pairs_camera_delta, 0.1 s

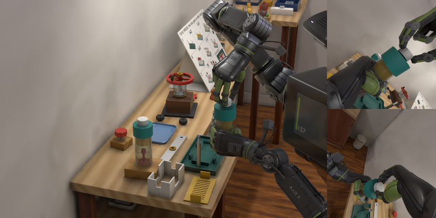R 185 -30 1585, -12 84 53, -69 31 -65, 26, tips 15 25 124, 24 63 126, 6 68 125, -10 43 56, -22 41 51. L 171 49 1671, -19 -45 87, 98 -6 18, 9, tips 16 -26 122, 22 -56 124, 5 -43 118, -12 -49 120, -27 -63 108. Base. Camera 978, -1 -90 -43

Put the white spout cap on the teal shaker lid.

R: position x=+0 y=+0 z=+0 rotation rx=+0.0 ry=+0.0 rz=-0.1 grip=-14 thumb thumb_x=+0 thumb_y=+6 thumb_z=-1 index index_x=+0 index_y=-3 index_z=-1 middle middle_x=+0 middle_y=-4 middle_z=-1 ring ring_x=+0 ring_y=+0 ring_z=+0 little little_x=+0 little_y=+0 little_z=+0 | L: position x=+0 y=-1 z=-1 rotation rx=-0.2 ry=+0.0 rz=+0.0 grip=-9 thumb thumb_x=+1 thumb_y=-33 thumb_z=-11 index index_x=-2 index_y=+14 index_z=-5 middle middle_x=+0 middle_y=+0 middle_z=+0 ring ring_x=+0 ring_y=+2 ring_z=-1 little little_x=+0 little_y=+3 little_z=-1 | base forward=+0 left=+0 turn_left=+0.0
